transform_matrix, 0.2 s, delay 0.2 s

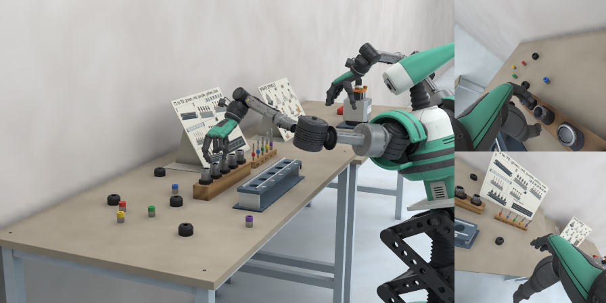R 430 32 1055, 0 0 -100, 100 0 0, 96, tips 15 -12 123, 21 106 124, 4 106 125, -13 107 122, -28 104 102. L 574 543 920, -1 0 -100, -15 -99 0, 47, tips 15 -16 124, 23 -77 125, 6 -78 125, -10 -40 66, -21 -39 60. Base. Camera -954 2040 1473, 68 -69 -24, -71 -70 0
right matrix: 0.000 1.000 0.000 0.430 1.000 0.000 0.000 0.032 0.000 0.000 -1.000 1.055; gripper: 0.096; thumb: 0.015 -0.012 0.123; index: 0.021 0.106 0.124; middle: 0.004 0.106 0.125; ring: -0.013 0.107 0.122; little: -0.028 0.104 0.102
left matrix: 0.989 -0.148 -0.009 0.574 -0.148 -0.989 0.004 0.543 -0.009 -0.003 -1.000 0.920; gripper: 0.047; thumb: 0.015 -0.016 0.124; index: 0.023 -0.077 0.125; middle: 0.006 -0.078 0.125; ring: -0.010 -0.040 0.066; little: -0.021 -0.039 0.060
base: 0.000 0.000 0.000

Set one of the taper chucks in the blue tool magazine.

right matrix: 0.001 1.000 -0.001 0.430 1.000 -0.001 0.000 0.032 0.000 -0.001 -1.000 1.055
left matrix: 1.000 0.012 -0.007 0.579 0.012 -1.000 0.007 0.546 -0.007 -0.007 -1.000 0.909; index: 0.023 -0.077 0.126; little: -0.021 -0.039 0.059
